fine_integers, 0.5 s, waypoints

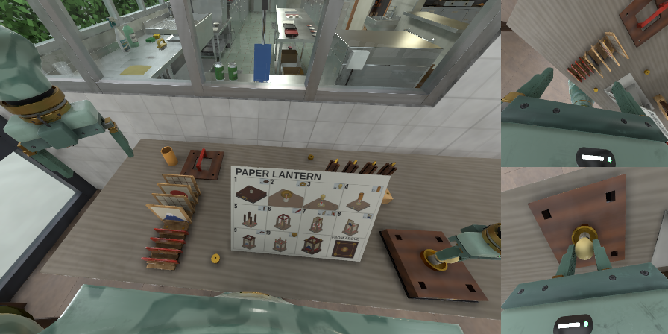R 280 -535 902, 0 -1 -100, -3 100 -1, 31. L 348 364 1137, 0 0 -100, 57 -82 0, 110. Base. Camera 127 6 1414, 64 5 -77, 8 -100 0
28025,-53485,90222,405,-31387,102,3140,34848,36437,113657,29958,9391,-33,11000,0,0,0

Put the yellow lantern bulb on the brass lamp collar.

28137,-53480,90187,7903,-30385,108,4640,34886,36432,113649,29959,9391,-41,11000,5,-17,-4
